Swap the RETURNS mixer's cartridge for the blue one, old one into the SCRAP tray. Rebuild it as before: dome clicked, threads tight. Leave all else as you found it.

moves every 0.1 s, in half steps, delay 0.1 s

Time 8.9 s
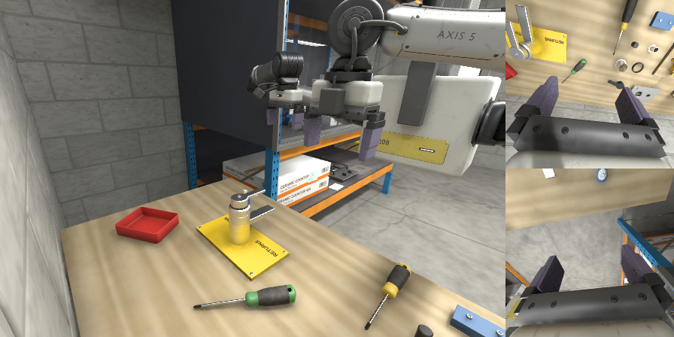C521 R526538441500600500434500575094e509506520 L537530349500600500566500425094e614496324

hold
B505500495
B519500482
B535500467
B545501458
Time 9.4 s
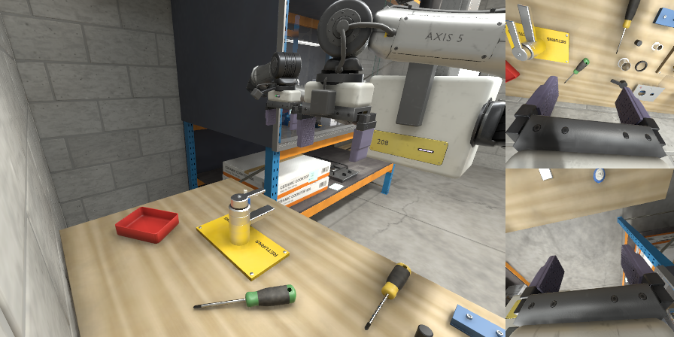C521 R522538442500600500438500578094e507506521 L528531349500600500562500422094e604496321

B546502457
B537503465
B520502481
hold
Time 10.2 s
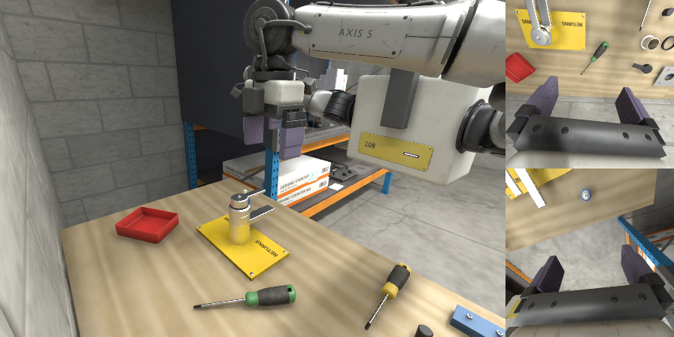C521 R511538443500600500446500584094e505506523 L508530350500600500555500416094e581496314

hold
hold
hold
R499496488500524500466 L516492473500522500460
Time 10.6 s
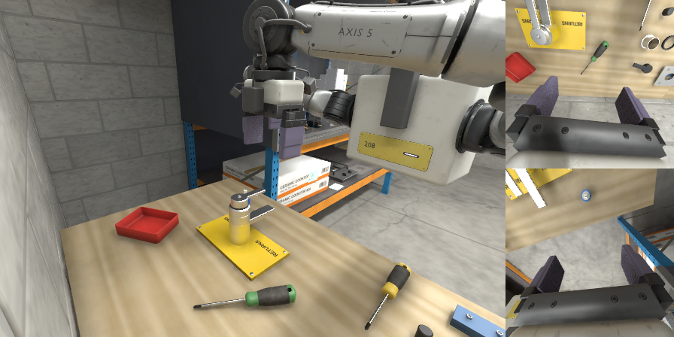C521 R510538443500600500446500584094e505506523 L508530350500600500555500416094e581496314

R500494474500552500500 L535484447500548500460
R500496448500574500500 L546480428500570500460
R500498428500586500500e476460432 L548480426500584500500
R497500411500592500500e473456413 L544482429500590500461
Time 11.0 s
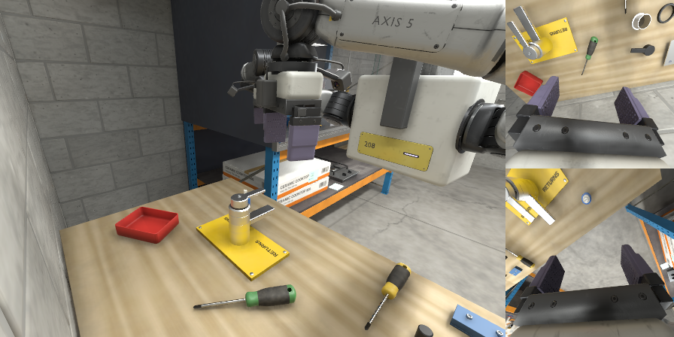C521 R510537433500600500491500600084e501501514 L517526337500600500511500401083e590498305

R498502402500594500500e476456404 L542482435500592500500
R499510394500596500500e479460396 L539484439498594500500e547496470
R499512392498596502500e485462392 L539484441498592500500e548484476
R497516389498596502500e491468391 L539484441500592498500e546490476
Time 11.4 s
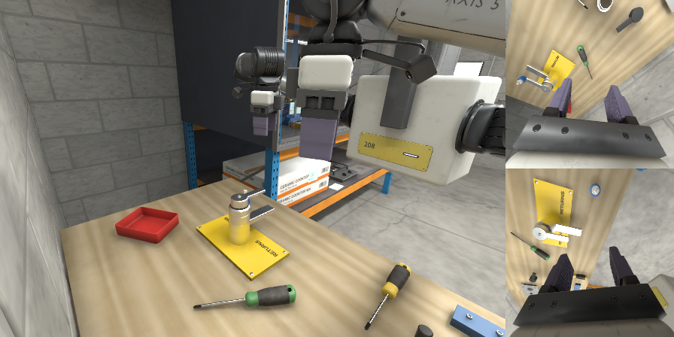C521 R510538412500600500556500583060e496492492 L525523324499600500447500415052e600497298

R497520387498594500500e495474387 L539484441500594498500e546492478
R498524383498594500500e502478384 L539484439500594500500e548490480
R498528383500594500500e508484382 L541482437500592500500e548492480
R498534383500596500500e514492383 L544480431500592500500e552488482
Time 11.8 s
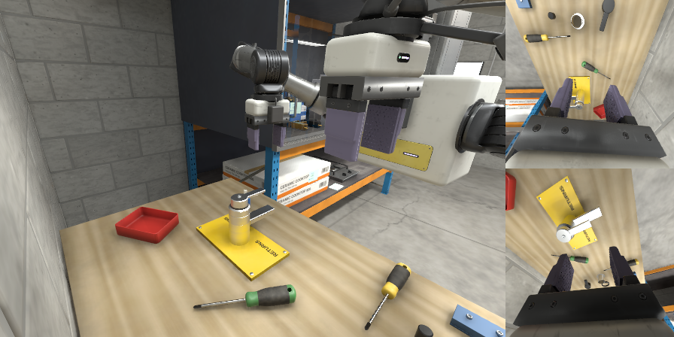C521 R509543388500600501596499528060e497487468 L533519311500600500406500466052e610496294

R498540385498594502500e518500385 L544480431498586500500e551490484
R498548385498596502500e522510385 L542482435498570500500e549486488
R497556387498594500500e528518386 L537486447500550500500e539488493
R497566391500596500500e532530386 L521490468500528500500
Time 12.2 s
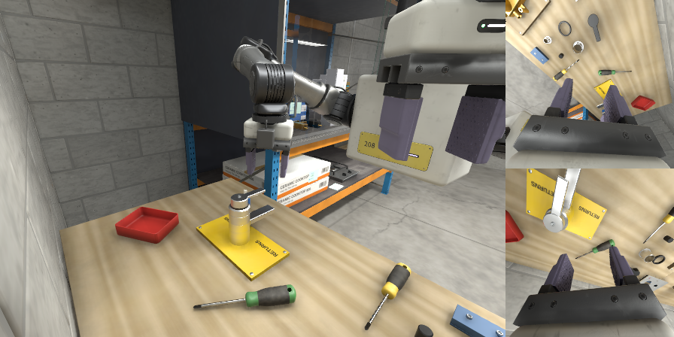C521 R509553364500600500592500461060e501489443 L542516298500600500401500517052e620493291

R499576398500594500500e533542390
R498590405498592502500 L500500500
R497604417498586502500
R499614436500576500500
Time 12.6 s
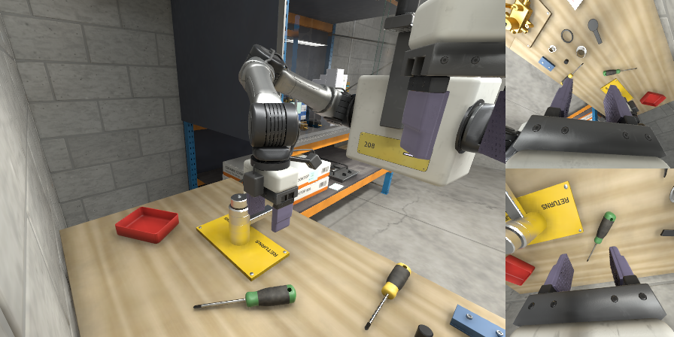C521 R508571344500600500549500413060e508499422 L543515296500600500402500521052e621493291

R498618452500566500500
R498602474498548502500
R499578490498530502500
R498544498500516500500
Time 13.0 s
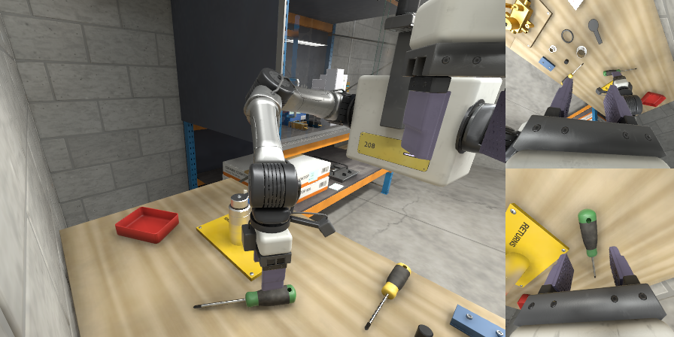C521 R509592337500600500514500401060e512513412 L543515296500600500402500521052e621493291

R498516500500506500500
hold
hold
hold
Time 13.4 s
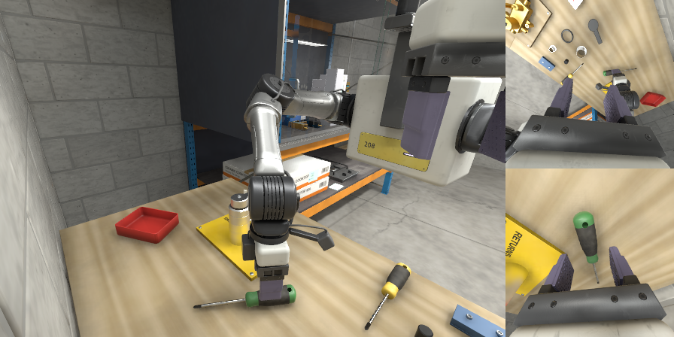C521 R508594337500600500511500401060e512514412 L543515296500600500402500521052e621493291

hold
R502526498
R504552498
R506564499
R502556498
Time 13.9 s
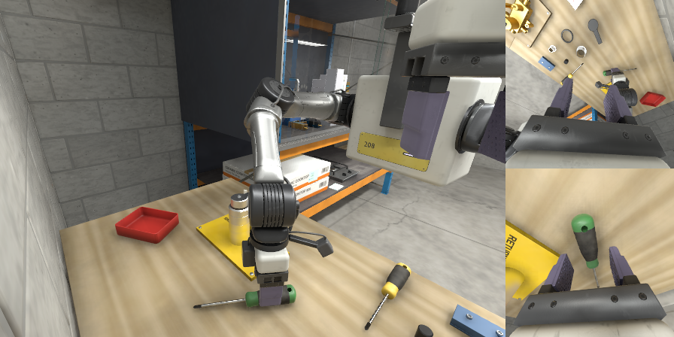C521 R509600337500600500511500401060e513520410 L543515296500600500402500521052e621493291

R500536500
hold
hold
hold
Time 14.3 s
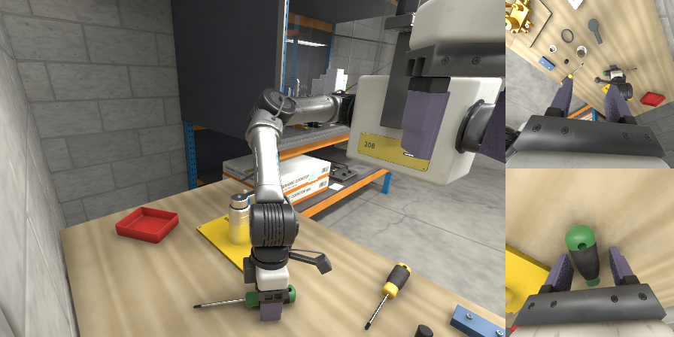C521 R509607337500600500512500401060e513523410 L543515296500600500402500521052e621493291

hold
R500500500500498500460
R500500500500498500460
R500500500500500500460
hold
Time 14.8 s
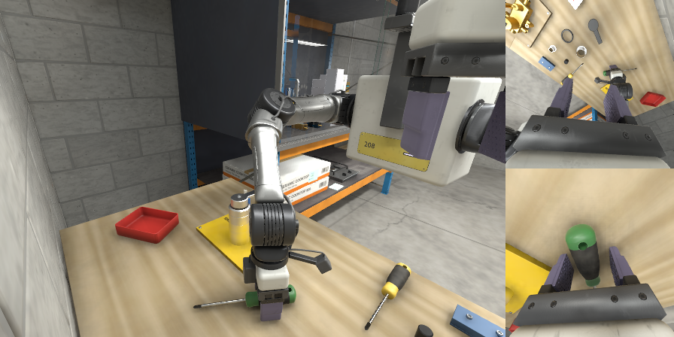C521 R509607337500600500512500401060e513523410 L543515296500600500402500521052e621493291

hold
R500500500500500500460
R500500500500500500460
R500500500500500500464
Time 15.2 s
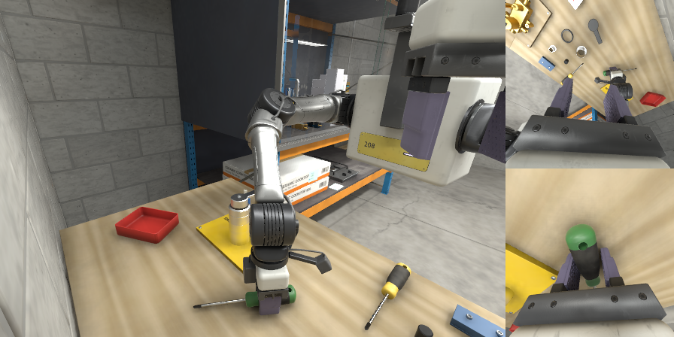C521 R509607337500600500512500401033e513523410 L543515296500600500402500521052e621493291

hold
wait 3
R500478500
R500456500
R496432504
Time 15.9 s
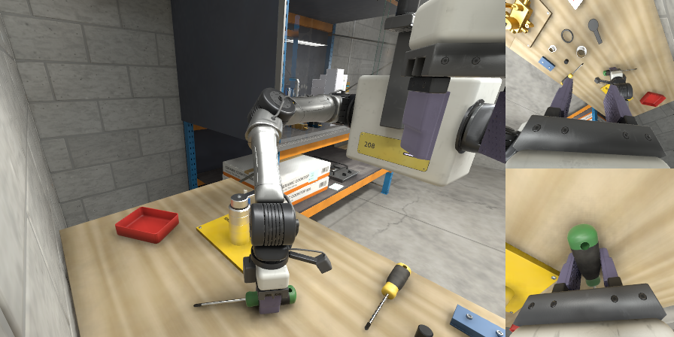C521 R509604337500600500512500401033e512520410 L543515296500600500402500521052e621493291

R495418510500500498500
R495398516497502486500
R496384522494506471500 L496500506
R496382530492508455500 L481498533
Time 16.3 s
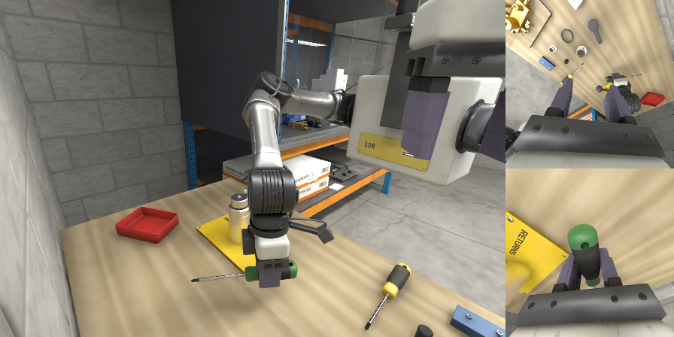C521 R509585339506600498511498401033e508509418 L543515296500600500402500521052e621493291

R495388536493510443500 L462496565
R493398540491512437500 L446496594e441480529
R493410542491512435500 L437496611e431476538
R492420546494510433500 L434494619e424476548
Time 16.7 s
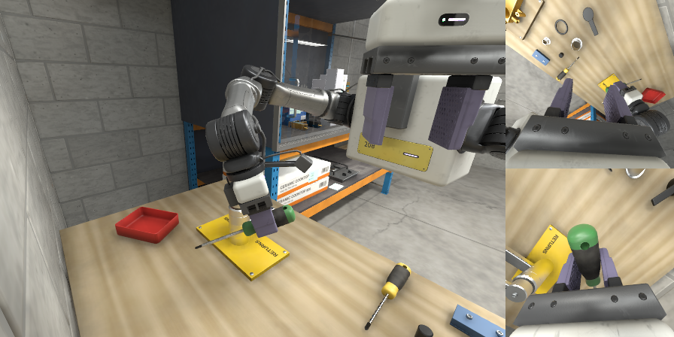C521 R508562347544589490500489401033e499509432 L534515311500600500402500521052e610490297

R490428549494508433500 L434494619e419480553
R486432553496508433500 L434496619e419482561
R483436557495508435500 L434496617e420484568
R479442564498506434500 L434498619e419488576
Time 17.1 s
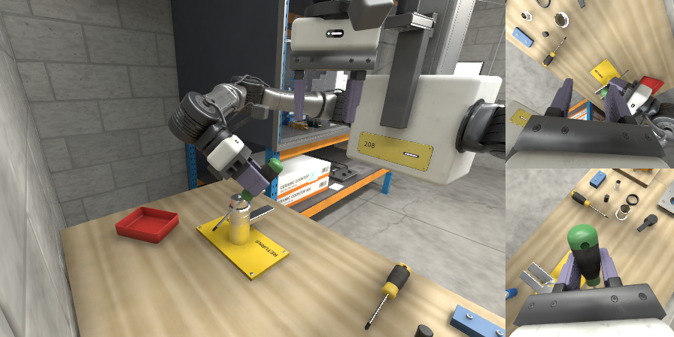C521 R505547357579559483488488401033e493517444 L520514336500600499402500521052e592486309

R476444574497504436500 L434496619e421488582
R469450586499504438500 L432498619e422492590
R466458592499502446500 L432498617e428496596
R469472582499500462500 L434502615e433504603
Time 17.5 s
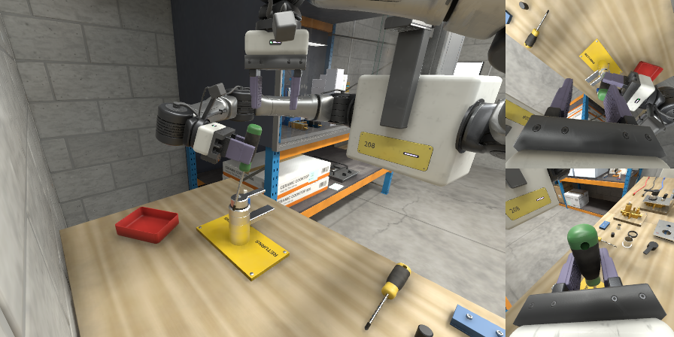C521 R499536373596519479480494402033e489525459 L506513361500600500402500521052e576484328

R477484562500500480500 L439504609e439506607
R487494533501500492500 L450508590e452508592
L464510565e468510568
R500500498 L481508533e485508535
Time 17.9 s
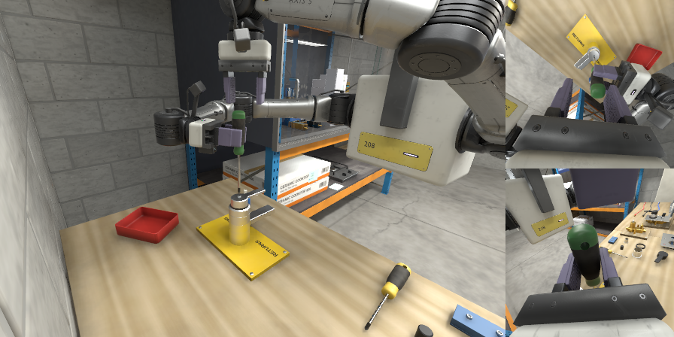C521 R495533385598505479479496402033e488527466 L495514382500600500402501521052e565486348

hold
hold
hold
hold
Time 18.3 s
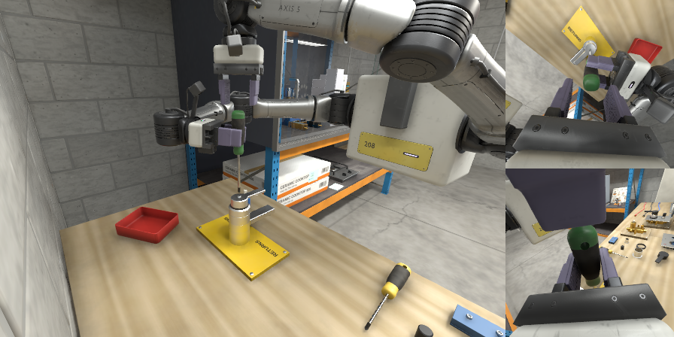C521 R495533384598505479479496402033e488527466 L493515385500600500402500521052e565486349

L498524498502500500500
L496550496
L498562496
L500556498
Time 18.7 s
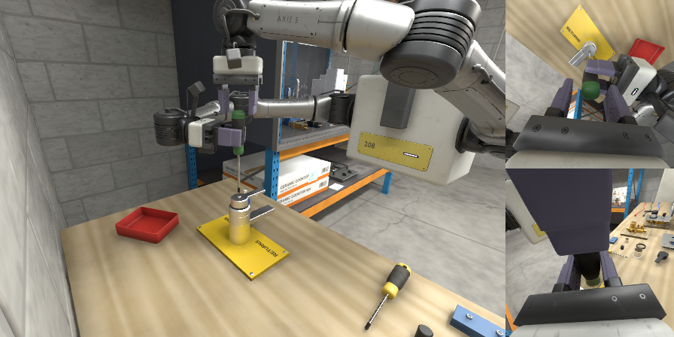C521 R495533384598505479479496402033e488527466 L493523384500600500402500521052e564490346

L500534500
L500512500
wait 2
L500500500500500500460
L500500500500500500460
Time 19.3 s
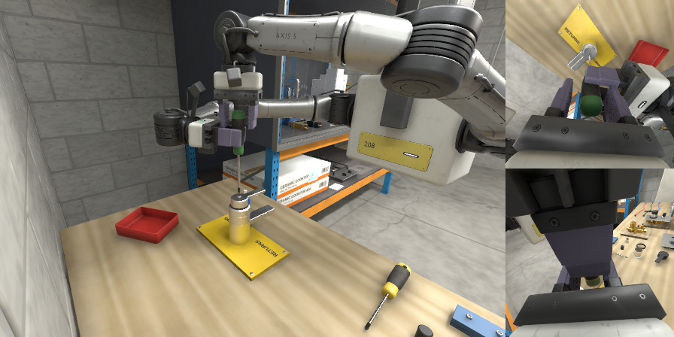C521 R495533384598505479479496402033e488527466 L493527384500600501402500521052e564492344

L500500500500500500460
L500500500500500498460
L500500500500500498461
hold
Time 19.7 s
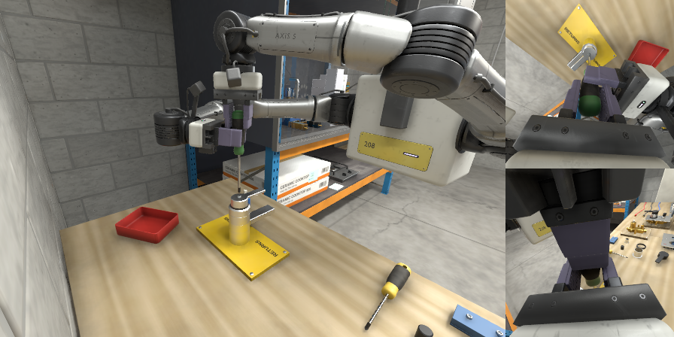C521 R496533384598505479479496402033e488527466 L493527384500600501402500521029e563493345

hold
hold
hold
hold
R498500502500500500519
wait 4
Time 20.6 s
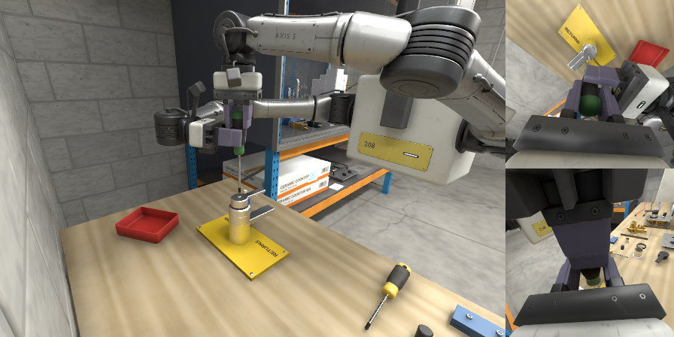C521 R495533384598505479479496402045e488527466 L493527384500600501402500521028e563493345

L500500500
hold
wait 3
R478498504
R457498508
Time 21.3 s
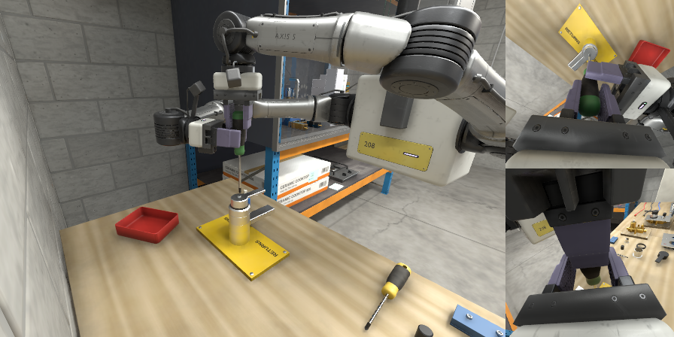C521 R495533384598505479479496402052e488527466 L493527384501600501402500521028e563493345

R447498512
R451500510500500502500 L500500500500504502500e502494500
R457508508504500518500 L500502500500522502500e502496498
R465520507509500537500 L500502500500544500500
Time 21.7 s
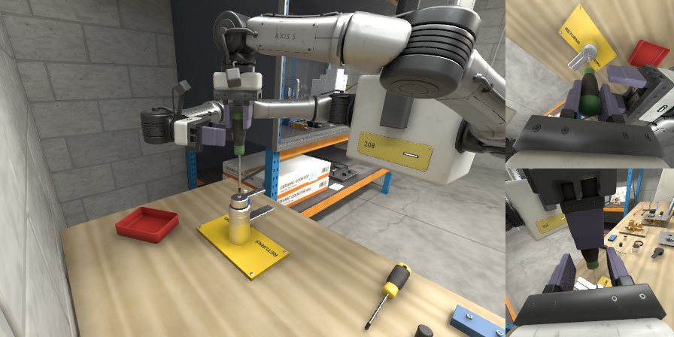C521 R484533387597507479479496402052e488526461 L493527384500600500403500523028e564492344

R471534506514500551500 L500502502500564500500
R474552504517502560500 L502504504500572500500
R478568504517502564500 L502504502500564500500e498506498
R480580504515502559500 L502504500500548500500
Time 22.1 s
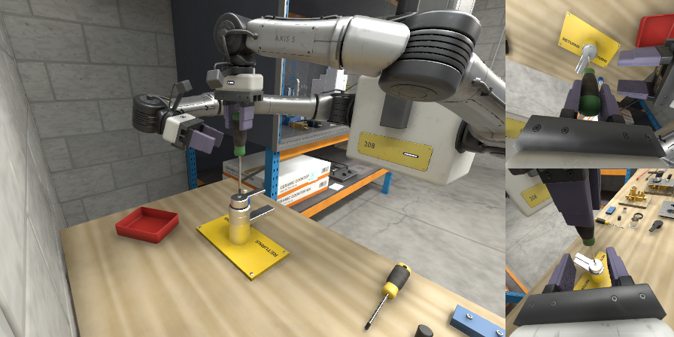C521 R479541388587545481479498402052e489519461 L493528384500600500423500564028e563494344

R484578503512500547500 L500502500500526500500
R490566501507500533500 L500502500500510500500
R496540500505500516500 L500500500
hold
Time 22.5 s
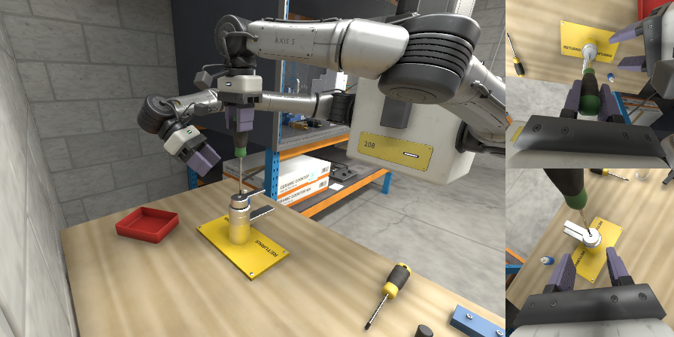C521 R476556388570570485480500402052e489518463 L493529384500600500435500576028e563495344

hold
hold
R500500500
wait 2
L494498496
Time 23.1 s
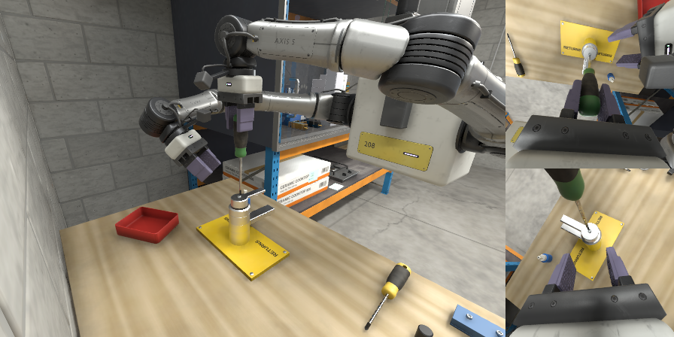C521 R476557388569571486479500402052e489518463 L493529384500600500435500576028e563495343

L491498493502500498500
L492500495
L498504500502500498500
L500508500
